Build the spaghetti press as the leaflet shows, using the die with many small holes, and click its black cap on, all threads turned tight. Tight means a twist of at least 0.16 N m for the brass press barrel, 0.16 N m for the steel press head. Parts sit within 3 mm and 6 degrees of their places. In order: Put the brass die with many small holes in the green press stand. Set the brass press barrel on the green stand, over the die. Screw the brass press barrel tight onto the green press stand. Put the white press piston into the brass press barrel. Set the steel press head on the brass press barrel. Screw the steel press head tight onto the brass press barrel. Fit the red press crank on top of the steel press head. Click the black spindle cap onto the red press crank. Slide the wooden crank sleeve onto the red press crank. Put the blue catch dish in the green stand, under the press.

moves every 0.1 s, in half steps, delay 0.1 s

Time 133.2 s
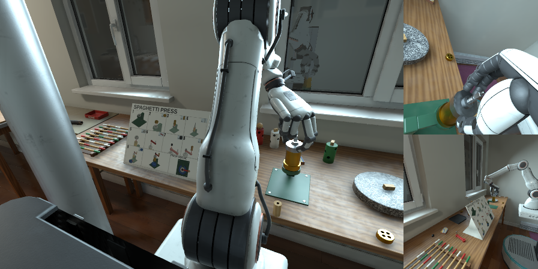C527 R574596414503600495534494406049t520532676i534602678m509601677r486560580l469559572e519499353

R506502501500602503500t503509499
R506502498501602502500t503511498i499494499m500496499
R506500498501602502500t503515497i499491498m500494498
R506500498502594503500t503516497
R507500495502580503500i499490498m500494498
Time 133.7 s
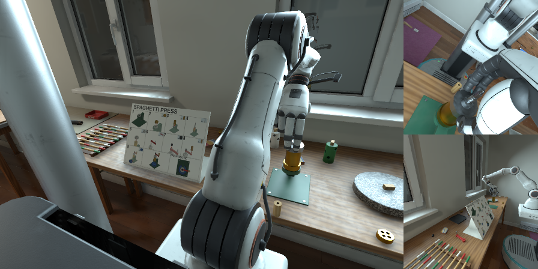C527 R575596414498600495442494419048t520532676i534603678m509601677r485561580l469559572e535511364

R504500495502560503500t502509498i499494499m500496499
R502500496502536503500t501501500i500499500m500499500
R502500496501518502500t501499500i500501500m500501500
Rt501499500i500502500m500502500
Rt501499500i500503500m500502500
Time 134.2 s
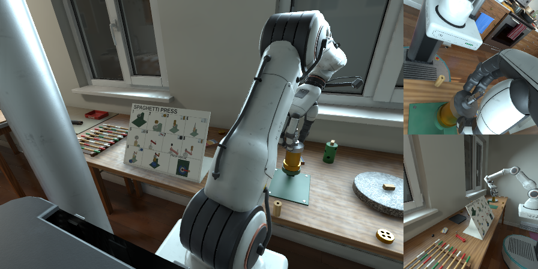C527 R575596414495600496415494448051t519530676i534604678m509602677r485561580l469559572e542511360

Rt501498500i500503500m500503500
R499498498503500500500t501493500i500506500m500507500r500499502l501498503
Rt501492500i499504500m500507500r501495505l500499505
Rt501495500r501497509l500497508
Rm500501500r501499505l500498507
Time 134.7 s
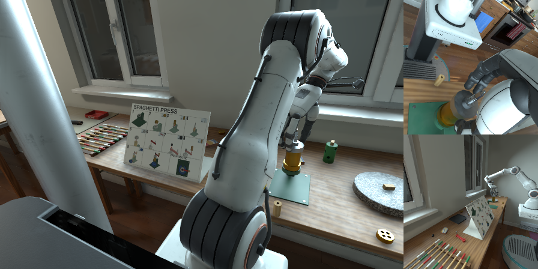C527 R575596414495600497415494448065t521523676i534610678m509610677r486557583l469558576e542511359

R500500500500490500500r500500504l500500504
R499500498500464500500r499500503l501500502
R496498498500438500500l501500502
R494498499500416500500r500500503
R494500499499402498500r500500503l501500502
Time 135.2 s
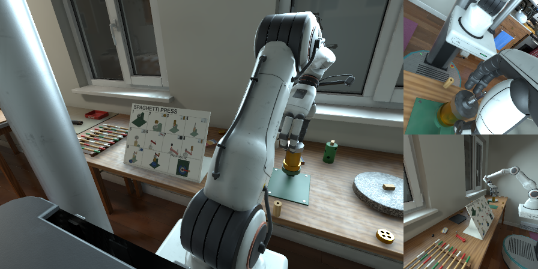C527 R575596414496600497437495423066t521523676i533610678m509610677r486557590l469556583e539511362

R493500497499396498500r500500503l501499502
R495498496499398498500
R497496495499398498500
R497496495499398498500
R497496495499396498500
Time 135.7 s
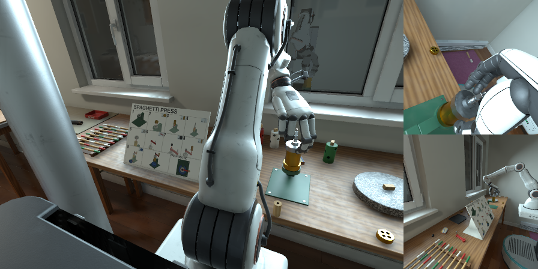C527 R574596414501600495528495404066t521523676i533610678m509610677r486557594l470555585e524503359

R498498494499396498500
R497498492502400499500
R498498494502400499500
R500498493502402499500
R500498493503406500500
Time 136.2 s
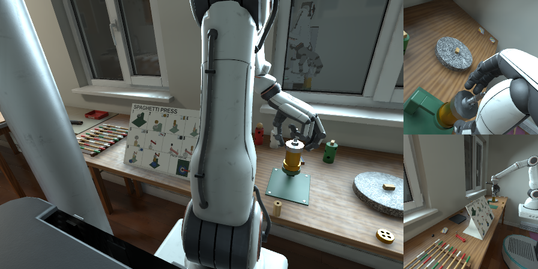C527 R575596413505600497595494470066t521523676i533610678m509610677r486557594l470555585e511490334

R498498494503410500500
R499498496503414500500
R501498494503426500500
R501498494504440499500
R500496497504454499500t500504500i500496500m500497500
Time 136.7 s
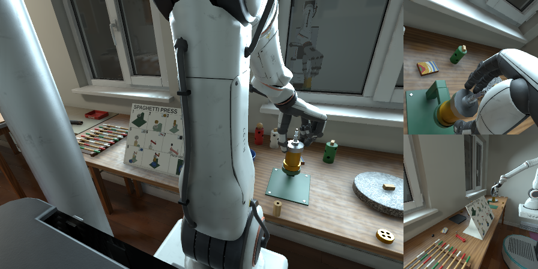C527 R575597412505600501588495546066t521523676i533610678m509610677r486557594l470555585e503488311

R502496499503472500500t500509500i500495500m500491500
R504496499503488500500t500510500i500495500m500491500
R502498499503496500500t500503500i500495500m500496500
Rt500497500i500495500m500501500
Rt500502500i500498500m500498500l500500499
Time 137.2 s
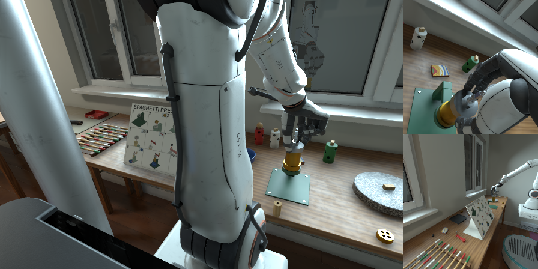C527 R575596412505600504578494562053t521530676i533605678m509603678r486557594l470555585e501488307

Rt501511499i500495499m500494499r500501497l500501497
Rt501519497i499492498m500490498r500500496l501500496
R499500498500506500500t501518496i499490498m500491497r500500496l501501496
R499502498500524500500t501519496i499488498m500489497r500500496l501501496
R497502500500540500500r500500496l501501496
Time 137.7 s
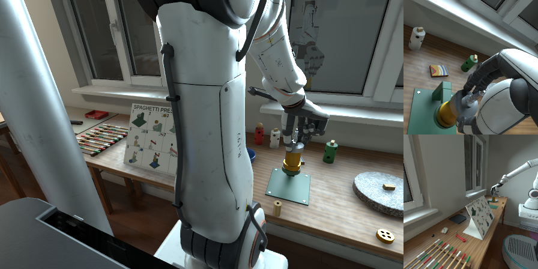C527 R575596412505600504581494559048t521533676i534603678m509601678r486557589l470556581e501488307

R497500500499554498500t502517497r500501496
R498500501499570498500t503516497i498489498r500501496l500501497
R498500501499582498500t503515497i498490498m500491498r500501496l500501497
R498500501497588500500t502514497i498491498m500492498r500501496l500501497
R500502503497592500500t501512498i499493499m500494499l500501497
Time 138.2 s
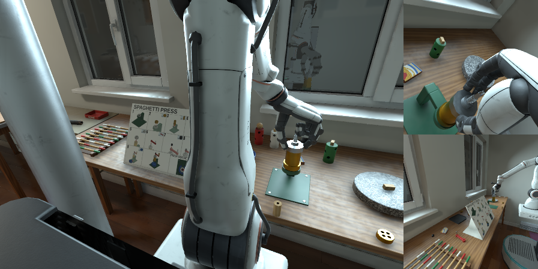C527 R575596412506600501600494500048t522532676i534603678m509600678r486558583l470558575e506488317

R500502503497598500500t501511498r499502498
R500500503497600500500i499494499m500495498r499502498l500501498
R501502504497600500500t502511498i499495499m500496498
R502502503498604501500t502510498r500502499
R504502502498602501500t503509499i499496499m500496499
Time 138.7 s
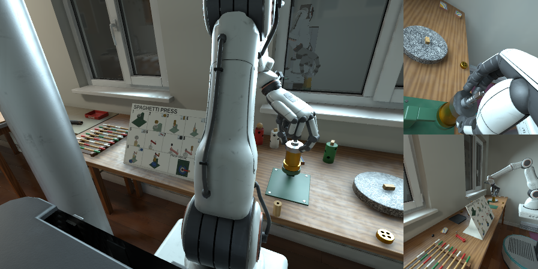C527 R574596413504600496559494419049t520531676i534602678m509600678r486560580l469559572e515495346

R504502502498602501500t503511498i499495499m500495499
R504502502500602503500t503512498i499494499
R506502501500602503500
R507502500500602503500t503512498m500494498
R506502498501598502500
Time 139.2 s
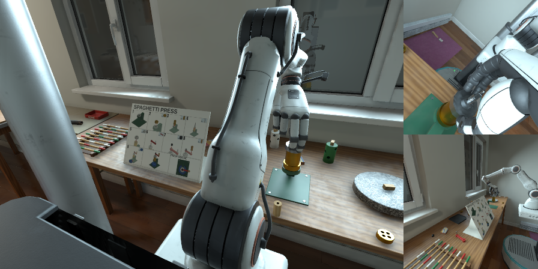C527 R574596414499600494466494406049t521532676i534603678m509601678r486561580l469559572e531508363

R505502497501588502500
R505500497501572502500t502509499i499494499m500495499
R505502497501546502500t501504500i500498500m500498500
R502502496501524502500t500499500i500501500m500501500
Ri500501500m500501500
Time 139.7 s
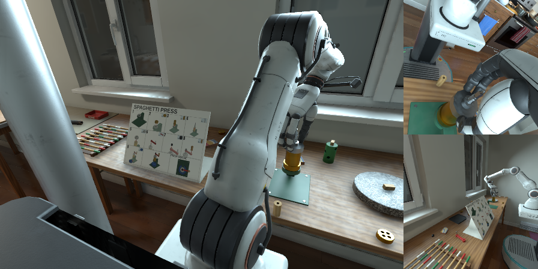C527 R575596414495600496416494446049t520531676i534603678m509601678r486561580l469559572e541511360

Rt501498500i500502500m500502500
Rt501498500i500503500m500502500
Rt500495500i500505500m500506500r500499501l500499501
R500498497t500493500i500505500m500509500r500496504l501498505
Rt500495500m500506500r500497509l500498505
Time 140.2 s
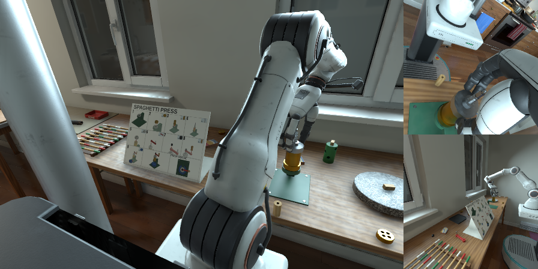C527 R575597414495600497415494448059t521527676i534608678m509606678r486560580l469559573e542511360

Rr500498508l501498508
Rl500499505
R500496497t501500500r500500503l500500504
Rr500500503l500500502
R499498498r500500503l501500502
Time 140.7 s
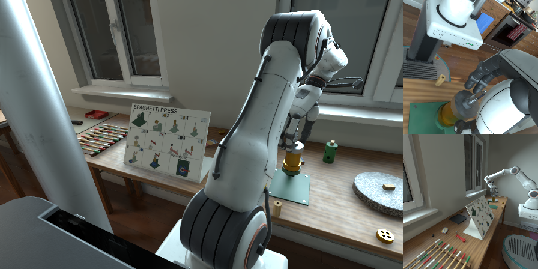C527 R575596414495600497415494448066t521523676i534610678m509611678r486557590l469556581e542511360

Rr500500503l501500502
R499500498500490500500l501500502
R498498497500464500500
R496498498500436500500l500499501
R494500499500414500500
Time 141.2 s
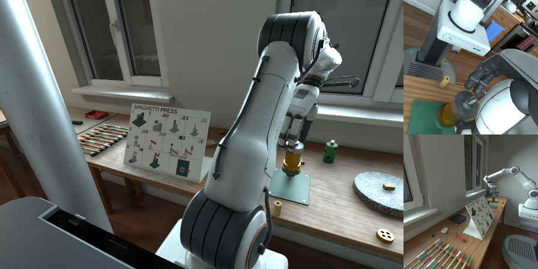C527 R575596414495600497426494433066t521523676i534610678m509611678r486557593l470556584e541511361

R494500499500400500500
R493498497499398498500
R495498496499398498500
R497498495499396498500
R497496495499398498500
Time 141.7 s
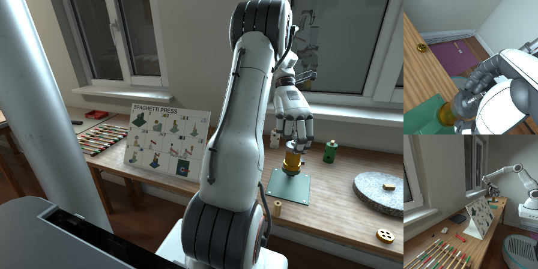C527 R575597414500600495511495401066t521523676i534610678m509611678r486557593l469555585e527505361

R497496495499398498500
R498496494500398497500
R499498491502398499500
R500498493502400499500
R498498494502404499500
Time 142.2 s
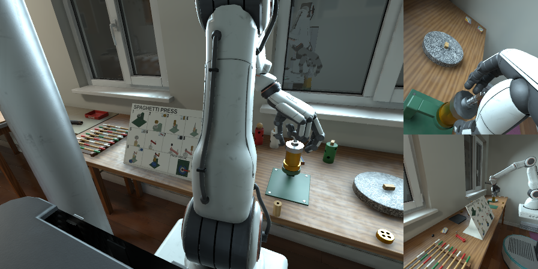C527 R575597413505600497589494454066t521523676i534610678m509611678r486557593l469555585e513492339

R498498494502408499500
R501498494503410500500
R501498494503414500500
R501498494503428500500
R499498496503442500500
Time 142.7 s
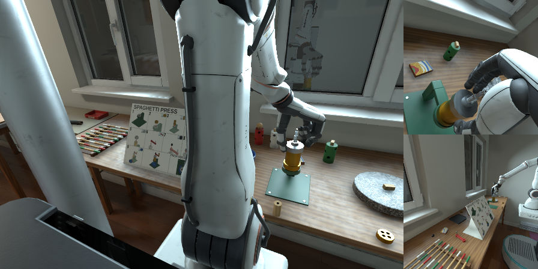C527 R575597412505600501593495537066t521523676i534610678m509611678r486557593l469555585e504488313

R500496497504454499500t500504500i500495500m500495500
R503496498504472499500t500510500m500490500
R504496499503488500500t500505500i500494500m500495500
Rt500503500i500494500m500494500
Rt500498500i500499500m500499500
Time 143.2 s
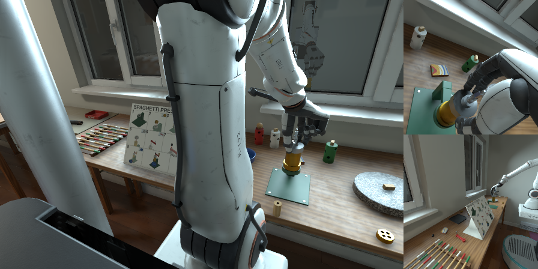C527 R575596412505600504578494562054t521530676i534605678m509604678r486557593l469555585e501488307

Rt500505499i499497499m500496499r500500499l501500499
Rt501513498i499494499m500494498r500500496l501501496
R498500497500508500500t501519496i499490498m500490497
R496500498500526500500r500500496l501501496
R497502500500540500500t502517497i499488498m500489497r500500496l501501497
R497502500499554498500r500500496l501501497
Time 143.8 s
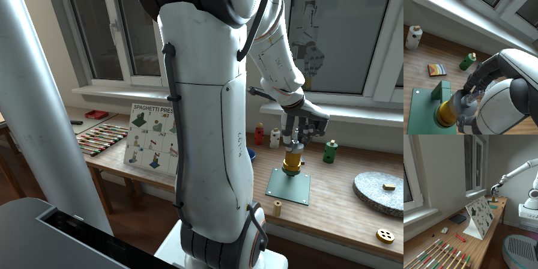C527 R575596412505600504583494555048t521534675i534604678m509601678r486557589l470556581e501488308

R498500501499570498500r500501496l500501497
R497502502499582498500t502514498i498489498m500491498r499501496l500501497
R498502504499588498500t502513498i498491498m500493498r499501496l500501497
R498502504497590500500t502511498i499493499m500495499r499501496l500501497
R500502503497594500500t503510498i499494499m500496499l500501497
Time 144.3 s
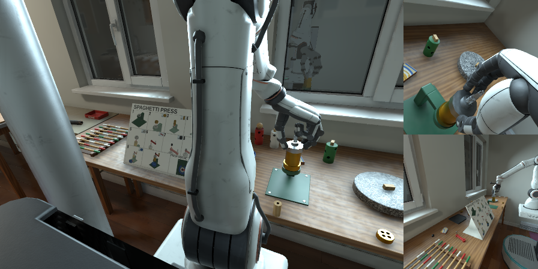C527 R575596412506600501599494490047t520532676i534602678m509599678r486558583l470558575e508488323

R501502504497600500500t503509498i499495499m500497499r500502498l500501498
R501502504497606500500t503508499i499496499m500498499
R503504505498608501500r500502499
R505504504498604501500t503509499
R504502502498588501500t504511498i499495499m500497499
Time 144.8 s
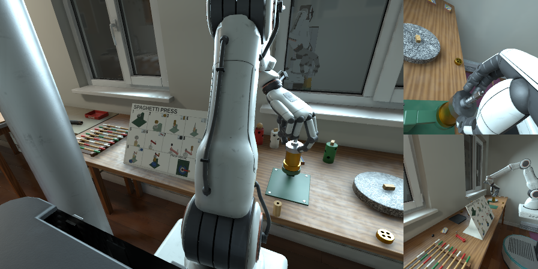C527 R574596413504600496548495413048t520531676i534602678m509599678r486560580l469560573e518498352

R506502501500568503500m500496499
R504502499500550503500
R506502498498540501500t504511498i500494499m500495499
R506502498500538500500i500493499
R505502497501536502500t504512498
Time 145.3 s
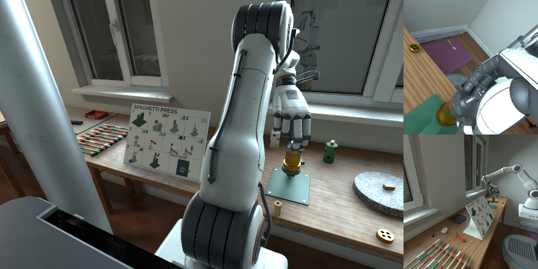C527 R574596414500600494489494401047t520532676i533602678m509600678r486560580l469560573e529507363

R505502497501536502500t504511498i499493499
R505502497500536500500i499494499
R505502497500536500500
R505502497500538500500t506510499
R505502497500538500500
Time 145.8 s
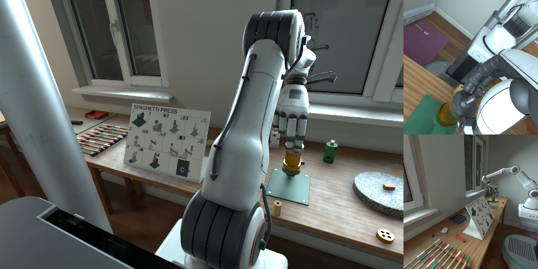C527 R574596414498600495456494410047t519532676i534602678m509600678r486560580l469560573e535510364

R505502497501538502500m500496499
R505502497501538502500
R504502495500534500500t507509499i499495500
R502502496500524500500
R502502496501516502500t508508499i499496500
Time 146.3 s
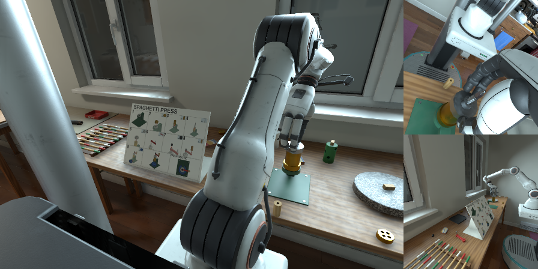C527 R575596414496600495429494430048t519532676i534602678m509600678r486560580l469560573e539512362

R502502496503514500500t507507499i499497499m499497499
R502502496502514499500t507506499
R502502496500514500500t506506499m500498499
R502502496500514500500t507508499m500497499
R502500496500512500500t507512498i498494499m500495499
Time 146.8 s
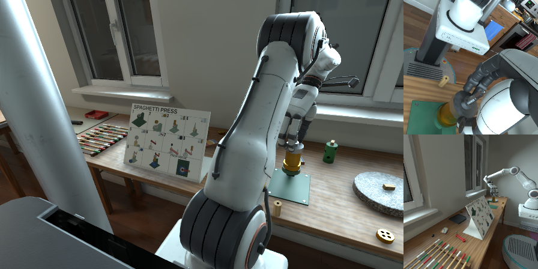C527 R575597414495600496421494439049t519531676i534602678m508600678r486560580l469560573e541511361

R502500496501508502500t508516497i498492498m500493498
R502500496503508500500
R502500496502508499500
R499498498500498500500t509516497i499492499
hold
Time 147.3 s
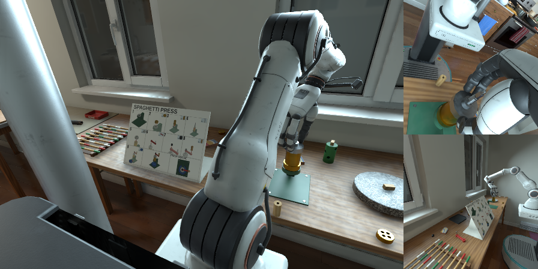C527 R575597414495600497417494445049t519531676i534602677m509600678r486560580l469560573e541511360

hold
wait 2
R500500497500504500500t506511498i499494499m500496499
Rt502503500i500498500m500499500
R500498497500504500500t500499500i500501500m500501500
Rt500499500i500502500m500501500
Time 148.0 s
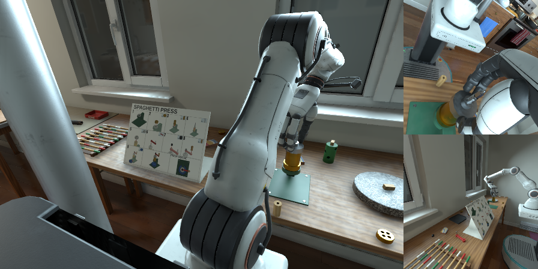C527 R575597414494600497418493443050t520530676i534602678m509600678r486560580l469560573e541511361

R500500497t501498500i500502500m500502500
Rt501498500i500503500m500502500
Rt501494500i500506500m500508500r500499502l500499502
Rt501494500i499505500m500508500l501497504
Rt501496500m500506500r500498509l501497508
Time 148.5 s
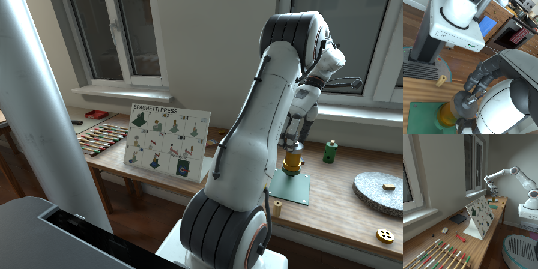C527 R575597414494600497417493444058t520527676i535607678m509604678r486560580l469559573e541511360

R499498498500496500500r500498506l500499505
R499494498500474500500r500499504l500499503
R499490498500450500500r500500503l501500502
R497484500500442500500r500500503l501500502
R497478500500440500500l501500502
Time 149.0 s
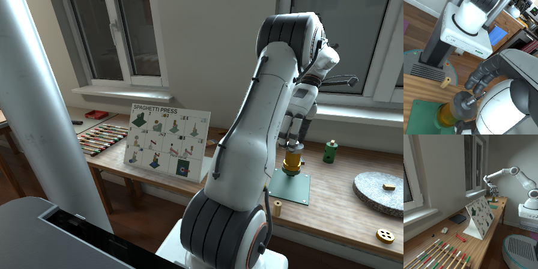C527 R575596414495600496430494429066t521522676i534610678m509610678r486558588l469556580e540512362

R497472500499438498500r500500503l500500502
R497468500499438498500r500500503l500500502
R497464500499440498500l500500502
R499460498497440500500r500499502
R499456498497438500500l501499501
